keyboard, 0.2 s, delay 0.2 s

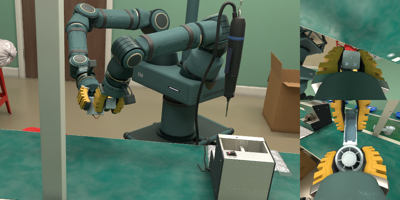R -131 492 1130, 42 34 -84, -84 -22 -50, 51. L -94 463 1056, -28 93 25, -90 -16 -39, 27. Camera 615, 3 38 93, 100 -7 0

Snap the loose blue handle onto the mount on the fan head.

R> x10 L> d1 r2 s3 x22
